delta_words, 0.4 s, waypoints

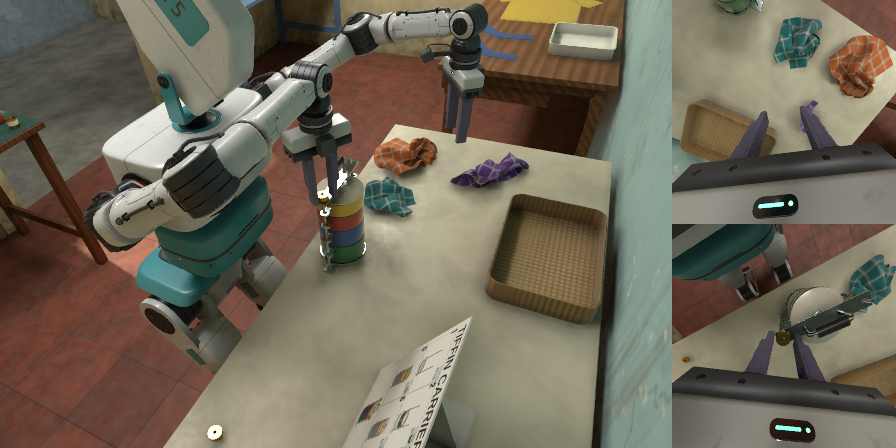R -66 616 789, 1 100 0, 87 0 50, 36. L 256 608 1007, 0 100 0, -16 0 99, 60. Base. Camera 855, -4 66 75, 100 6 0

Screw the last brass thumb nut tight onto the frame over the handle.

R left 2 up 27 near 5 tipaway 0 L right 0 B500500500
